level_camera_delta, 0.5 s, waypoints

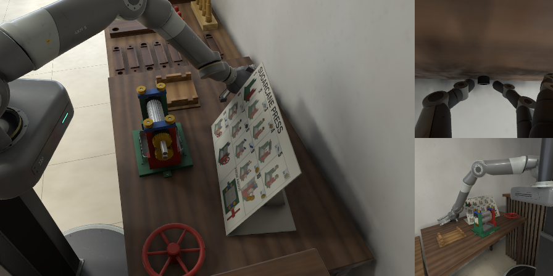R 212 819 1004, 73 63 25, -30 -4 95, 39, tips 0 -32 176, 30 123 159, 0 30 178, -30 125 157. Base. Camera 845, 0 73 69, 100 0 0

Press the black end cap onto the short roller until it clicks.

R504507502500500500499t500500500i500503497m500501500r500499500
